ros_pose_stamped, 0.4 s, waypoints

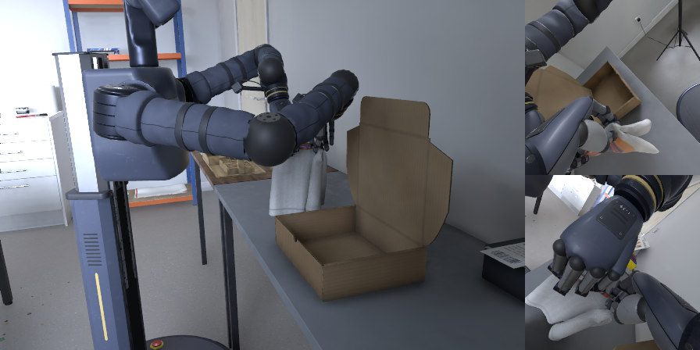R 490 51 215, 1 20 -98, -35 92 18, 0, tips 20 51 120, 20 64 127, 4 48 122, -13 50 122, -27 52 109. L 393 24 216, 3 19 -98, -34 92 17, 1, tips 10 -43 122, 23 -56 125, 5 -60 126, -13 -54 122, -27 -53 109. Base. Camera 419 -1044 433, -7 96 -25, 100 7 -4
right_pose: {position: {x: 0.4895, y: 0.0511, z: 0.2152}, orientation: {x: -0.175, y: 0.980, z: 0.095, w: 0.024}}
right_gripper: {position: 0.0000}
right_thumb: {thumb_x: 0.0204, thumb_y: 0.0507, thumb_z: 0.1202}
right_index: {index_x: 0.0202, index_y: 0.0637, index_z: 0.1269}
right_middle: {middle_x: 0.0036, middle_y: 0.0479, middle_z: 0.1215}
right_ring: {ring_x: -0.0127, ring_y: 0.0503, ring_z: 0.1219}
right_little: {little_x: -0.0274, little_y: 0.0521, little_z: 0.1093}
left_pose: {position: {x: 0.3931, y: 0.0241, z: 0.2157}, orientation: {x: -0.172, y: 0.980, z: 0.094, w: 0.029}}
left_gripper: {position: 0.0007}
left_thumb: {thumb_x: 0.0103, thumb_y: -0.0426, thumb_z: 0.1223}
left_index: {index_x: 0.0233, index_y: -0.0562, index_z: 0.1252}
left_middle: {middle_x: 0.0047, middle_y: -0.0604, middle_z: 0.1260}
left_ring: {ring_x: -0.0133, ring_y: -0.0539, ring_z: 0.1216}
left_little: {little_x: -0.0275, little_y: -0.0533, little_z: 0.1092}
base: {forward: 0.0000, left: 0.0000, turn_left: 0.000}

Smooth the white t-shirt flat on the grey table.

right_pose: {position: {x: 0.4970, y: 0.0297, z: 0.2058}, orientation: {x: -0.174, y: 0.980, z: 0.091, w: 0.027}}
right_gripper: {position: 0.0006}
right_thumb: {thumb_x: 0.0215, thumb_y: 0.0793, thumb_z: 0.1005}
right_index: {index_x: 0.0197, index_y: 0.0316, index_z: 0.1129}
right_middle: {middle_x: 0.0044, middle_y: 0.0435, middle_z: 0.1191}
right_ring: {ring_x: -0.0127, ring_y: 0.0502, ring_z: 0.1219}
right_little: {little_x: -0.0273, little_y: 0.0520, little_z: 0.1094}
left_pose: {position: {x: 0.4006, y: 0.0037, z: 0.2070}, orientation: {x: -0.172, y: 0.980, z: 0.094, w: 0.030}}
left_gripper: {position: 0.0000}
left_thumb: {thumb_x: 0.0213, thumb_y: -0.0806, thumb_z: 0.0991}
left_index: {index_x: 0.0194, index_y: -0.0336, index_z: 0.1137}
left_middle: {middle_x: 0.0047, middle_y: -0.0454, middle_z: 0.1190}
left_ring: {ring_x: -0.0121, ring_y: -0.0478, ring_z: 0.1187}
left_little: {little_x: -0.0275, little_y: -0.0537, little_z: 0.1092}
base: {forward: 0.0001, left: 0.0000, turn_left: 0.000}
